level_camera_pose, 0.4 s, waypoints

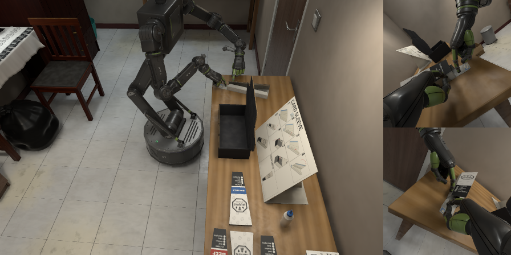R 121 1095 1358, 3 100 2, 99 -3 -16, 0, tips 33 78 94, 29 111 121, 5 40 64, -10 37 59, -22 37 54. L 255 1088 1429, -5 96 -27, 13 27 95, 0, tips 33 -78 95, 28 -109 121, 5 -40 64, -10 -38 59, -22 -38 54. Base. Camera 1901, -3 74 67, 100 3 0
R530774590503600502599497484000t500500500i500500500m500500500r500500500l500500500 L564772607495596473513527595000t500500500i500500500m500500500r500500500l500500500 B500500500

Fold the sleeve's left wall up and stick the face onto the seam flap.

R529777590497600501599504484000t500500501i498478505 L564772607495596473513528595000i500496499
